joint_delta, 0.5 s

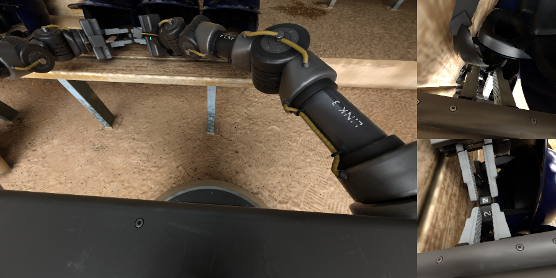R joints 94 -18 -108 42 -2 3 -152, 706 306 50, 47 85 -22, 28 9 95, 18. L joints 96 62 -110 82 7 31 -163, 699 345 50, 61 -78 -14, 30 7 95, 22. Torso joints 73. Head 4 59. Camera 118 4 323, 51 3 -86, 7 -100 0

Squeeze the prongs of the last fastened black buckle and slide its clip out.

R502509500514497481503490 L495494503506502479500478
